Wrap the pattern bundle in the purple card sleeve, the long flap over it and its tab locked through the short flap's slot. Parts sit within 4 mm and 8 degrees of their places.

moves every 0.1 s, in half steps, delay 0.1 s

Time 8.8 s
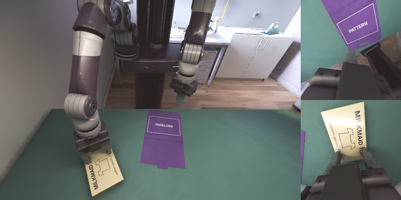C540 R461622315502600496418500443068e466514365 L539603365501600501430500572000e550491407

R508506574507452506500 L465508473499546503500
R509506576504450505500 L465506473498546501500
R508506574503452503500 L465506473498544501500
R509506572503452501500 L466508475498542501500
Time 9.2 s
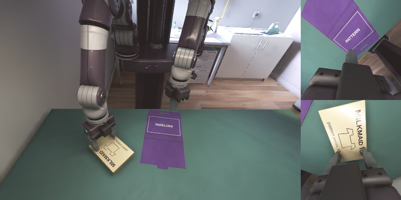C540 R463622330500600500443500418068e468507369 L531605358500600500459500591000e546496402

R510506569500454500500 L464508476500540500500
R512506562500458500500 L465508477500536500500
R512506556500460500500 L466508479498532501500
R512506551500464500500 L467510481498530501500
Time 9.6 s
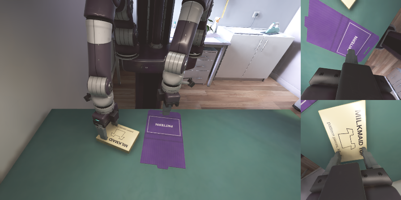C540 R465622342500600500472500404068e469502374 L524607353500600501486499599000e542501399

R512506547500468500500 L467510483498526501500
R512506540500472500500 L469510487498520501500
R509504533500476500500 L470510489498516501500
R504492522 L471510492500512500500
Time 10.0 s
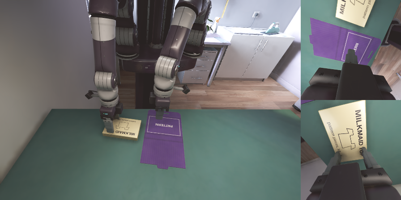C540 R467622350500600500493500400068e470500376 L517610349500600500502500600000e538505397

R500480511500496500460 L472510494500506500500
R491480504500500500460 L471514499
R480488504500500500460 L471520503
R463494504500500500472 L469526504
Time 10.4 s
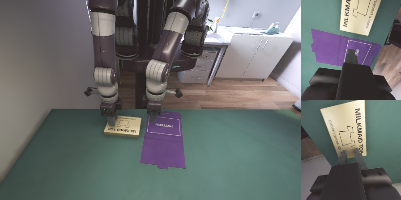C540 R465619351500600500494500400027e468497379 L510613349501600500505500600000e534510395

R448496506 L471528503
R446498505 L474526504
R450498505 L481522506
R467498504 L489514504
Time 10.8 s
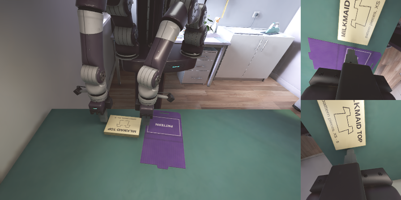C540 R454619352501600500494500400000e461498379 L504619349501600500505500600000e530515394

R484498504 L494506502
R496498501 L499500503
hold
R501498502
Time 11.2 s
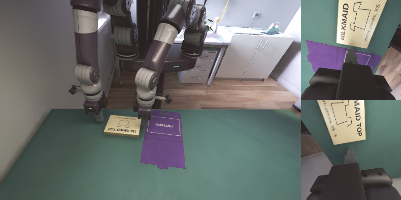C540 R452619352500600500495500400000e460498380 L503620349501600500505500600000e529516394

L501498502
hold
R501498502
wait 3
L503498503
hold
hold
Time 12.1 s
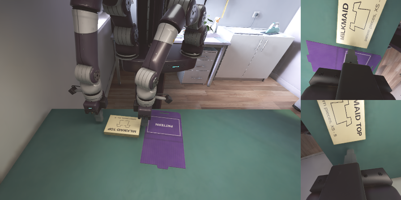C540 R452619352500600500494500400000e459498380 L504620349500600500505500600000e529516394

hold
R503500501 L510498503500502500500
R503502501 L519500503
R503506501 L517506504
R504510500500502500500 L508510503
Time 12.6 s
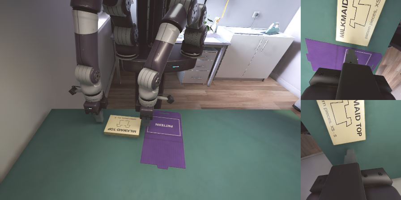C540 R452620352500600500494500400000e459498379 L506621350500600500506500600000e530515394

R506516500 L499516503
R507518501 L494518502
R510516503 L493516503
R513510501 L490512502
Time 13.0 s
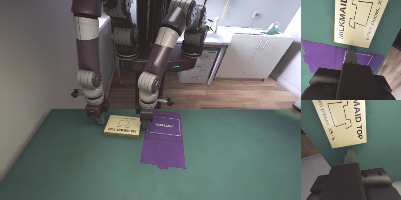C540 R453624352500600500494500400000e460501377 L505625350501600500506500600000e529518393

R515506500 L486506503
R515502500 L486502503
R516500502 L488500503
R513498501 L490498502
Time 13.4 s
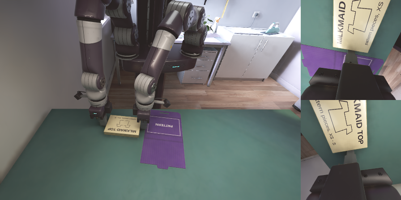C540 R456625351500600500493500400000e462502376 L502626350501600501506499600000e528520393

R510498503 L492498501499500503500
hold
hold
R512490504 L494490502
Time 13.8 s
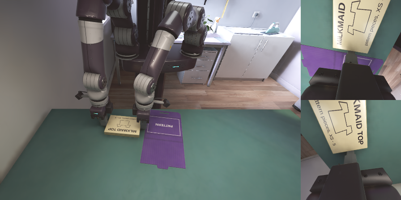C540 R456625351499600500493500400000e462502376 L503626350501600501506499600000e527520393

R519482503 L499482503
R524478506 L505476502
R531478507 L512476502
R549478508 L531476503
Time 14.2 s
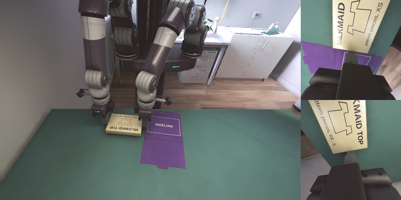C540 R459622352499600500493500400000e465499378 L506623350501600501506499600000e529516394

R571480510 L552478507499502503500
R592484515 L575482509
R605488516499502498500 L588486510499502503500
R611494518 L593492512
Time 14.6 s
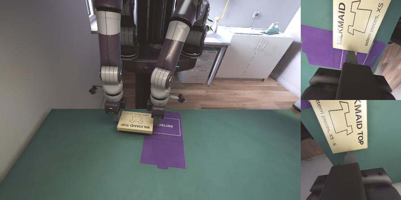C540 R475619354498600500493500400000e476496380 L522620352501600500507500600000e539509394

R613500517 L595498511499502503500
R610506516500502496500 L594504510
R605510514e568510498 L588510510e532494498
R579510509 L564510509e536500494
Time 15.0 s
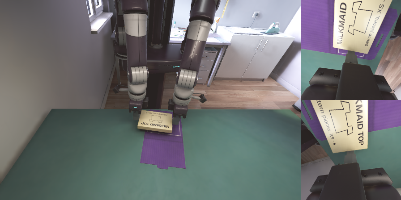C540 R497620357498600501491501400000e491497381 L543621355501600500508500600000e551506394

R549510504 L535508506501502502500e521504494
R527506502 L510506504e509506496
R514502499 L499504503500500500500e501506497
R510500498 Le499504498
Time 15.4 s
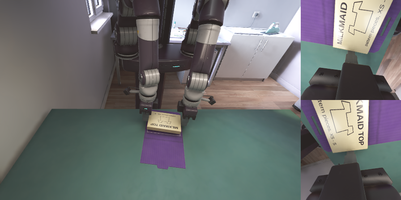C540 R502622358499600501491501400000e495499381 L548623355501600500509500600000e554507393

R507500497497500497500 L494500500
hold
hold
hold
R508500493499496496500 L493500503499496503500
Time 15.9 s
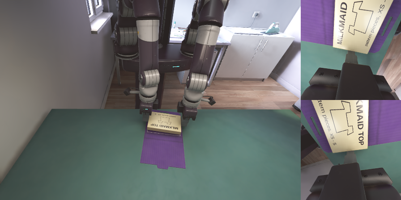C540 R502623358499600501491500400000e495500381 L548623355501600500509500600000e554507393

R508502488499492496500 L493502503499492503500
R509504490 L492504501
R509506494 L490506502
R509506496 L490506502
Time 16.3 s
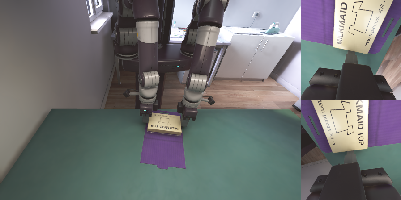C540 R502624357499600501494501400000e495501379 L549624355501600500505500600000e554508392

R509504496 L492506501
hold
hold
R504498500 L499498503
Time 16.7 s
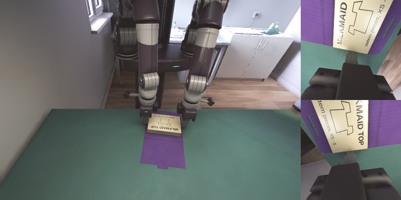C540 R502625357499600501494501400000e495502379 L548625355501600500505500600000e554509392

R496496501 L506494504501498502500
R485488495499508498500 L519486510501490502500
R476478484497520499500 L528478517501480502500
R473472470497534499500 L531474524502468499500
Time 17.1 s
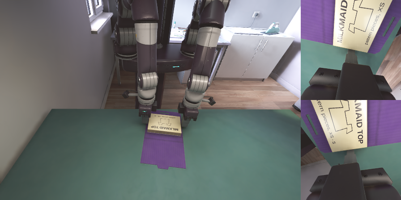C540 R500623356500600500490500400000e492500379 L551624356500600500500500600000e556506393

R475472460497544499540 L526474528501458497540
R489480451497548499540 L515482533501454497540
R504488445497550499540 L501488540504454499540
R517492435497552499517 L489492552504452499520
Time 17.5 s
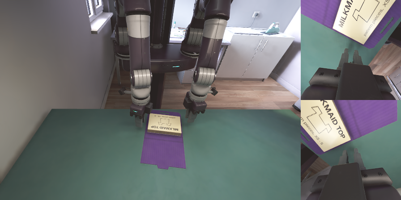C540 R497619346501600498459499409046e489499378 L555619363501600501470499595043e558501398

R523494424497554497500 L481494561503448497500
R527496418497554497500 L477496565503448497500
R531496416497554497500 L473498562502448499500
R533496422497552497500 L471498552502448499500
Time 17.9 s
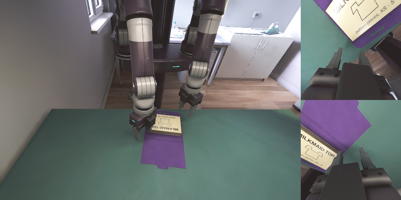C540 R502618329501600496426498433054e491506372 L551618375503600504436499577054e554497403

R534498430495552498500 L470500542504450499500
R536502438495552498500 L463504530504450499500
R540510443497554497500 L455510522504450499500
R543516446497554497500 L447518517502450499500
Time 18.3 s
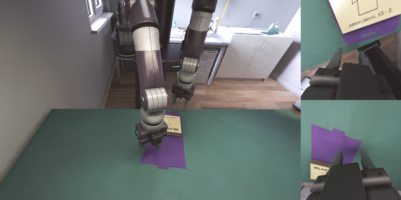C540 R509618314501600494406499467054e495515367 L544619383503600506412499548054e549497405

R545522452495552498500 L441524513503450501500
R542524459496544500500 L445526509503458501500
R536524471497534499500 L455524505502468499500
R522522485497520499500 L471520503500480500500
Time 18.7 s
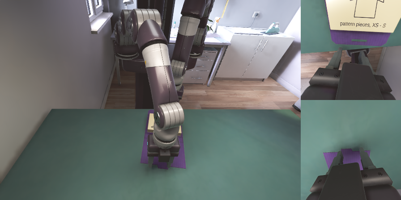C540 R518623304499600492400499502054e500528363 L532624385502600509401500516054e541502403

R509518496497508499500 L487518501
R503514501 L496514501501498502500
R501510502 L499510503
R501506502
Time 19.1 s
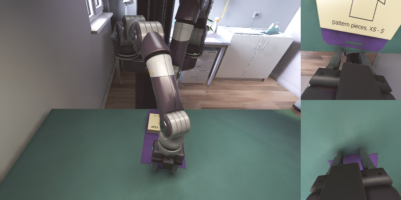C540 R520627302499600491400500509054e501532362 L530627385501600509400500509053e539505402

hold
R499504503
hold
L500506500500500500500
R500502504501496502500
R500498506500492504500 L502504499500498500500
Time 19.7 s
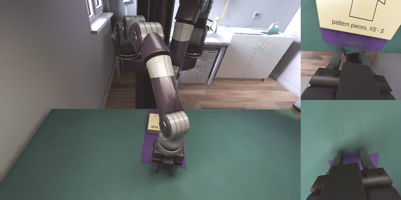C540 R520627302499600491400500508054e501532362 L530627385501600508400500509053e539505402

R501498513500492504500
R503500518501494502500
R502500516
R501500514
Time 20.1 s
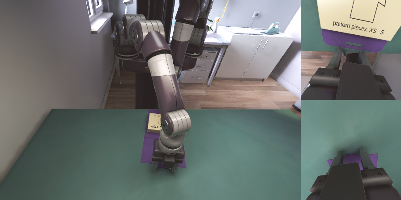C540 R520627304498600491400498504054e502530363 L530627385501600509400500509053e539504402

R500498515501500497500
R499496513503498490500
R499494513504498488500
R501494513504500488500
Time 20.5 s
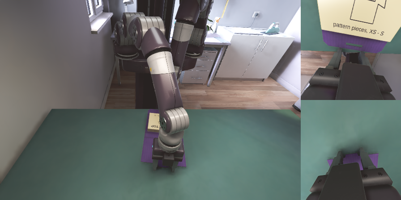C540 R520626305502599489400503505054e500527363 L530627385501600509400500508053e539504402

R499498513504506490500
R497498514507512495500
R499488513508510499500
R500474517508506503500
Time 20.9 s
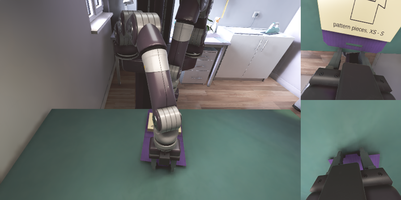C540 R520625305507599490401508511054e498525363 L530627385501600509400500508053e539504402

R503460525507504506500
R504450531507502506500
R504446542510502504500
R504448552513504506500
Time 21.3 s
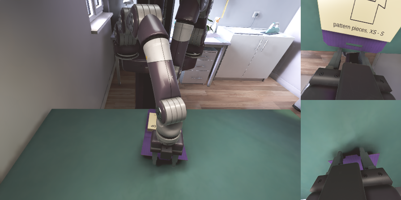C540 R520615308504600492401505511054e499517367 L530627385501600509400500508053e539504402

R506452569515502505500
R509460582515500505500
R509476593518500501500
R510494589518498497500
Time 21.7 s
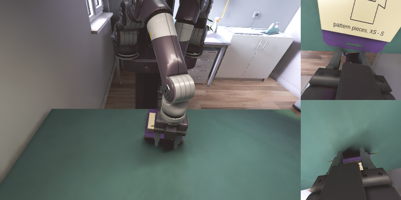C540 R521605322499600501401499511054e500506374 L530627385501600509400500508053e539505402

R507520566522498496500
R505552545526500494500
R501576519517502493500
R500584500502504495500
